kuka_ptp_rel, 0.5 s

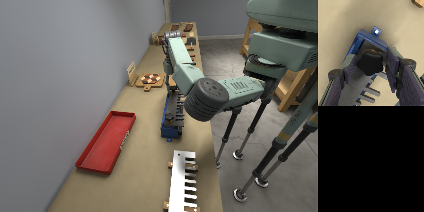R joints -20 104 71 122 68 99 -15, 498 -259 133, 0 0 -100, -100 2 0, 47. Torso joints 618. Base. Camera 776 344 565, -22 -73 -65, -93 36 -8

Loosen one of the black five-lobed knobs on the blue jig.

PTP_REL {A1 0.00, A2 -0.08, A3 -0.10, A4 0.01, A5 0.10, A6 0.12, A7 57.95}
